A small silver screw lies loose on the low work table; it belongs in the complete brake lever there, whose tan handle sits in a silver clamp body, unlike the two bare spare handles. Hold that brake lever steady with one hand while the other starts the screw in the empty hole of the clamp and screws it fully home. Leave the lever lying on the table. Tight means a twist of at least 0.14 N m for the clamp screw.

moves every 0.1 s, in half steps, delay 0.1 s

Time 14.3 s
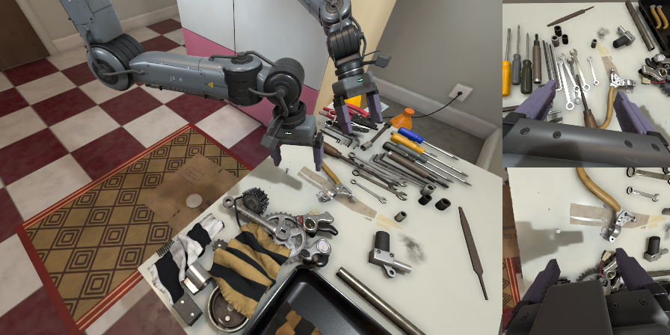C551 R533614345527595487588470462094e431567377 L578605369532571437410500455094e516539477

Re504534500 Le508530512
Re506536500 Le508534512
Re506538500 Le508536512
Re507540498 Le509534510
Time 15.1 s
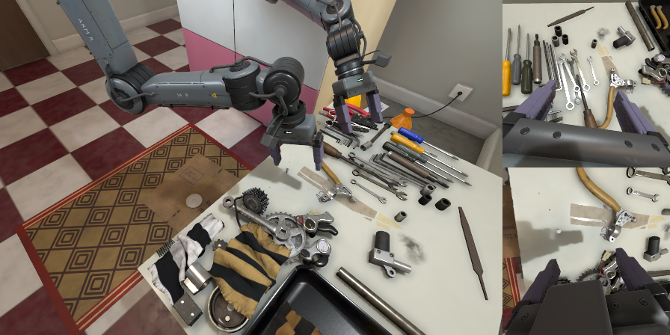C551 R533614345527595487588470462094e434585376 L578605370532571437411500455094e520555482

Re511532500 Le507526503
Re509526499 L502500501e506522502
R500502500e507522498 Le504518501
Re505516498
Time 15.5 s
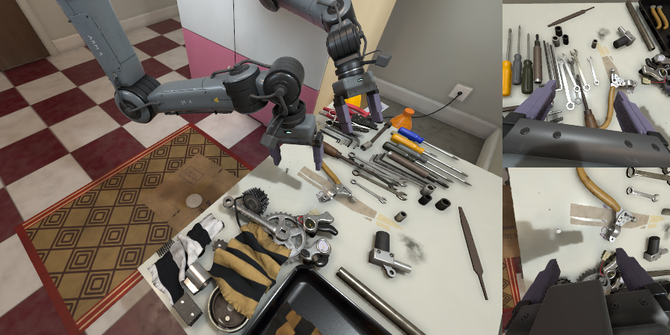C551 R533614345527595487587470462094e435590376 L578605370532571437411500455094e521559482

R500502500 L500502500
L500502500
hold
hold
hold
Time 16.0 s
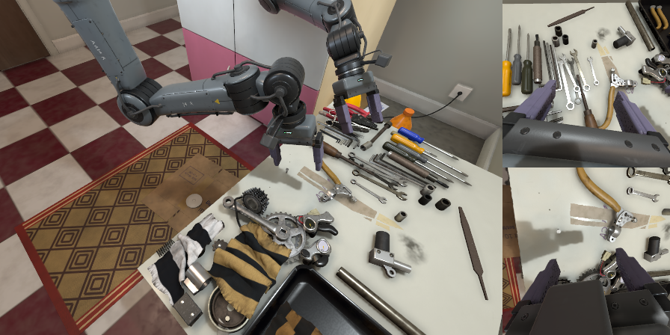C551 R533614345527595487588470462094e436592376 L578605370532571437411500455094e522561482

R498510506502500505460
R495522513505500510460
R492536521509500516460
R489548528510500523500
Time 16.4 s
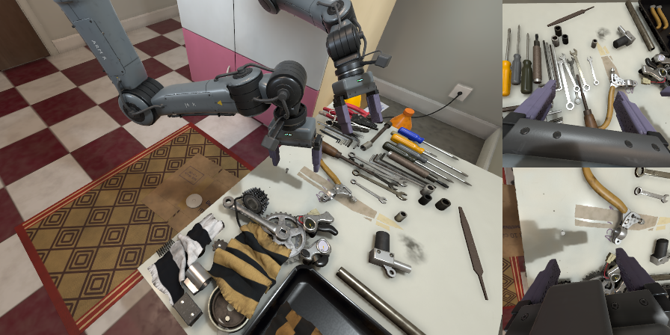C551 R532618347522597489589476461094e437592376 L578605370532571437411500455094e522561482

R488550532512500524500
R489548530512500524460
R491536522510500519461
R495524513506500511500
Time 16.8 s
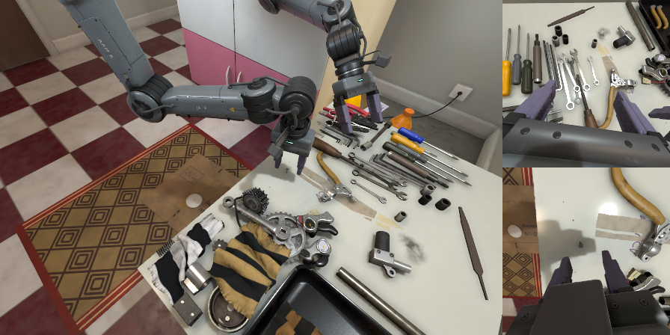C551 R529629353503600499592497460037e442591378 L578605370532571437411500455094e522561482

R496512505502500505500
hold
R500500500
hold
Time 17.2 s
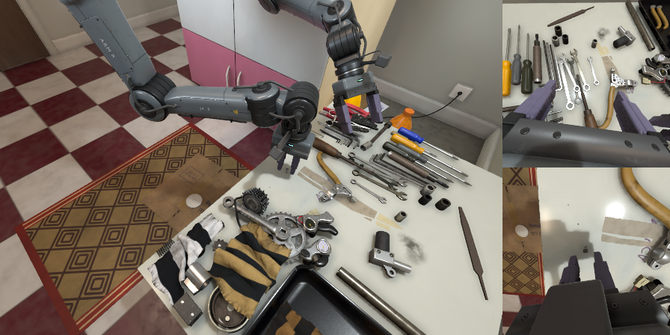C551 R529630354500600500592500460026e443590379 L578605370532571437411500455094e522561482

hold
R502508501
R502518501
R500520500
R500518500
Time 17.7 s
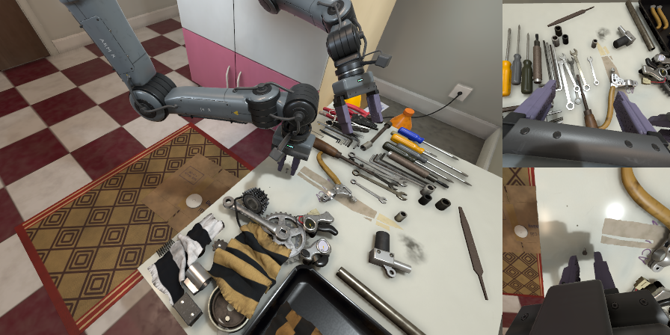C551 R529632354500600500592500460026e443591379 L578605370532571437411500455094e522561482

R500512500
hold
hold
R500500500500500500474
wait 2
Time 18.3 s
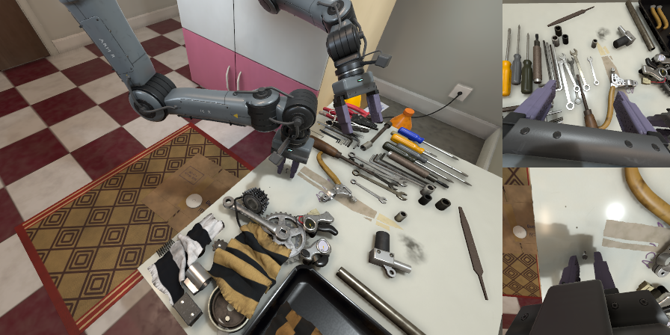C551 R529635354500600500592500460026e442591379 L578605370532571437411500455094e522561482

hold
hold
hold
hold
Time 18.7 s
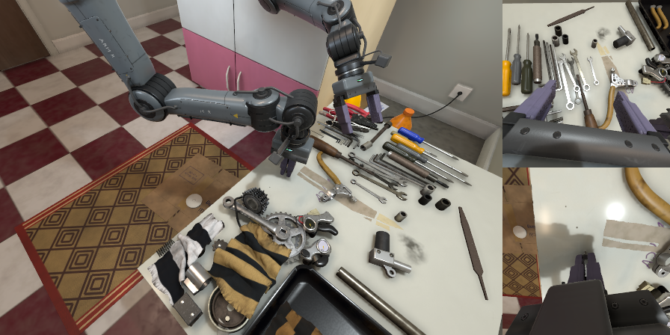C551 R529635354500600500592500460007e442591379 L578605370532571437411500455094e522561482

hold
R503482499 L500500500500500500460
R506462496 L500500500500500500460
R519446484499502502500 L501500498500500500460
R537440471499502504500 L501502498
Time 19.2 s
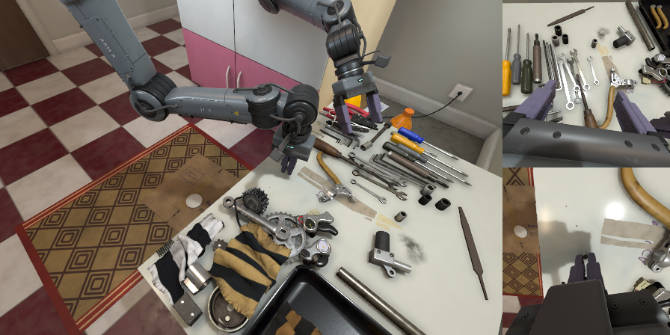C551 R530629354500600500592500460008e446590378 L578605370532571437411500455094e522561482

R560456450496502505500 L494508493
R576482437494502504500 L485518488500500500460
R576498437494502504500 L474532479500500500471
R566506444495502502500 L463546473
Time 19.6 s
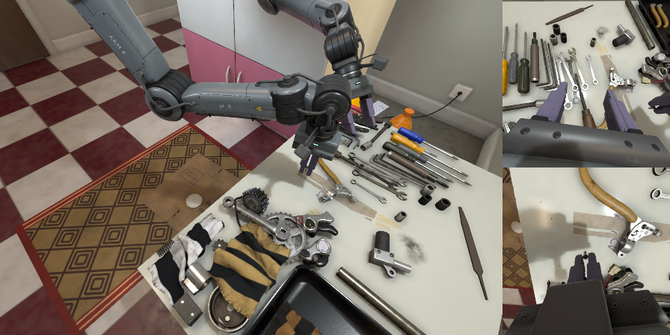C551 R542622344497600497591502458008e458583371 L576607368532571437411500455052e521562481

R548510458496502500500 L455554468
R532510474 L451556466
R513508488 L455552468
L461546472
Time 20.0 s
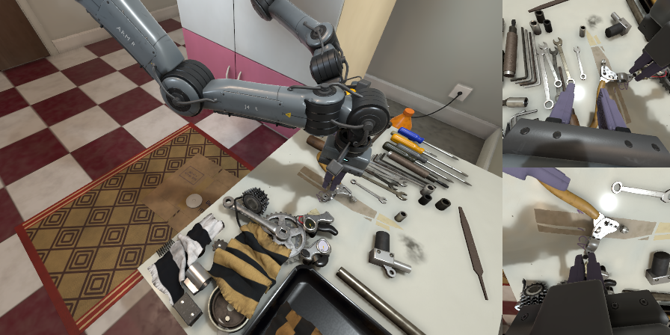C551 R553623335495600495590502457007e470574365 L568618361532571437411500455038e516565477

L471536480e479516481
L481522488
R502500501 L491510495
hold
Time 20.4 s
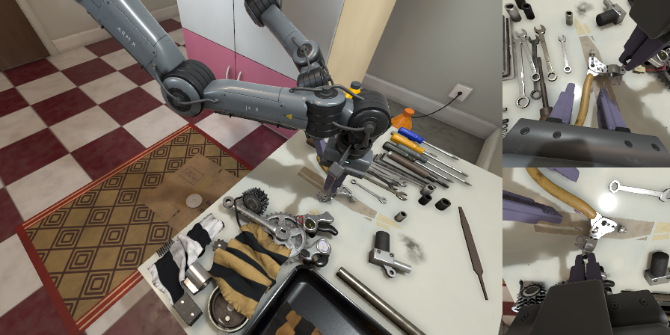C551 R553624334496600494590502457007e470575364 L561626357532571437411500455038e512568473

hold
hold
L501510498
L500520494500498500500
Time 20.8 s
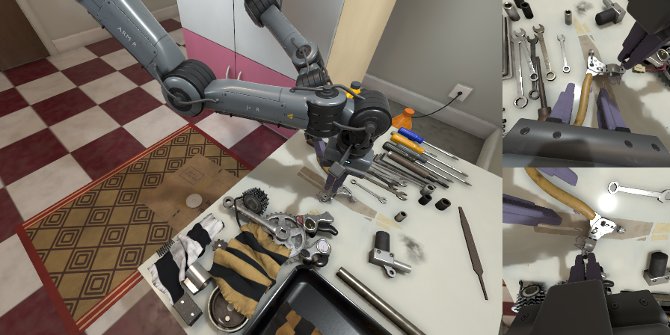C551 R554624334496600495590502457007e470574364 L561627357532571437411500455038e512568473

L501528492
L503530493
L504526495
L501520496
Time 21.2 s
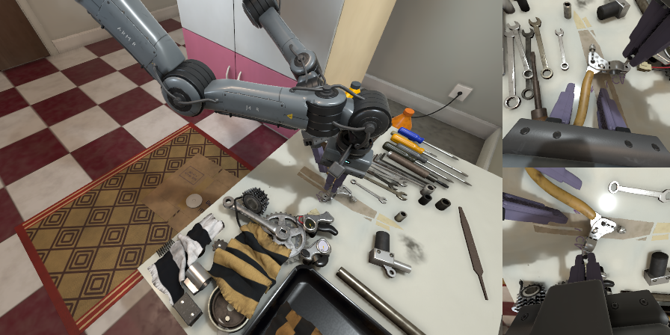C551 R554624334496600494590502457007e470574364 L561632355532571437411500454038e510567469

L501512498
hold
hold
hold
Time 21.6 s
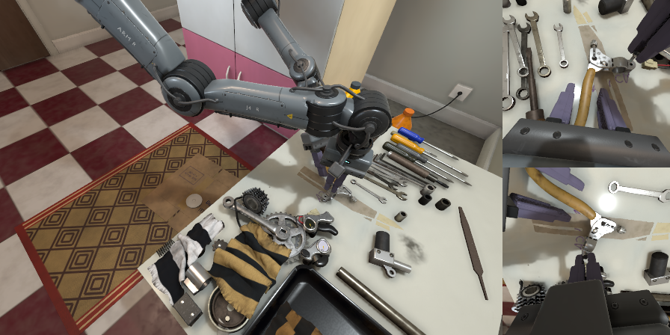C551 R554624334496600495590502457007e470574364 L561635355532571437411500455038e509567467

L500500500500500500462
hold
hold
hold
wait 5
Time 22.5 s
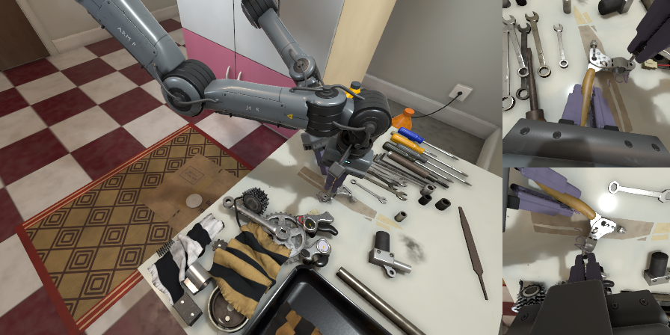C551 R554624334496600495590502457007e470574364 L561635355532571437411500455017e509567467

hold
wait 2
R492506486
R487510478
R490514481 L500500500
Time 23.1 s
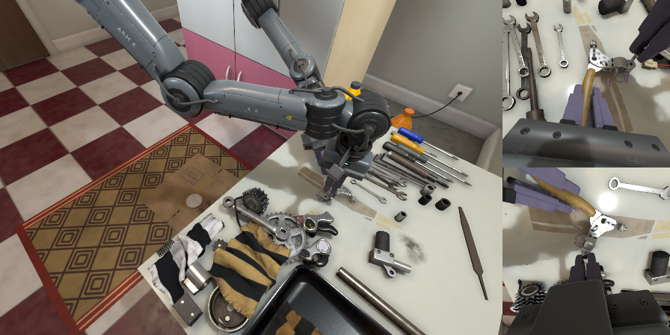C551 R553625333496600494590502457007e470575364 L561635355532571437411500455016e509567467

R497516492
R500514500
R499508502
R499504502
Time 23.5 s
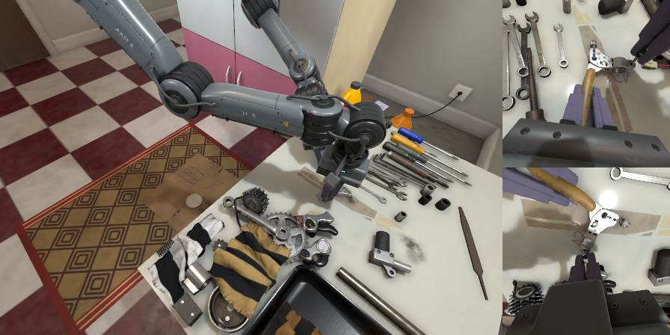C551 R552628331496600495590502457007e469575363 L561635355532571437411500455016e509567467

R500502500
hold
hold
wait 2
R500504500
